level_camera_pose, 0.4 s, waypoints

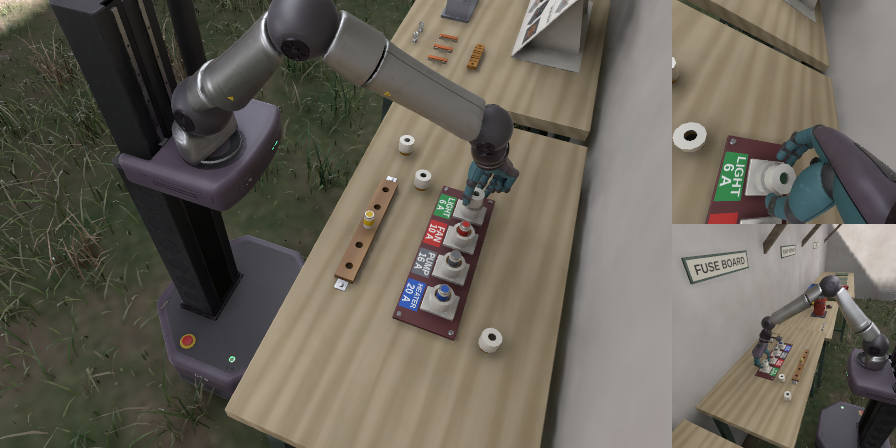R 293 779 677, -16 97 -16, 72 23 66, 43, tips 16 18 124, 24 76 125, 6 75 126, -10 40 66, -22 39 60. Base. Camera 848, 0 79 61, 100 0 0
R573695419484597484572523566043t500500500i500500500m500500500r500500500l500500500 B500500500

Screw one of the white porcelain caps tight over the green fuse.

R573695419507598480467521592044
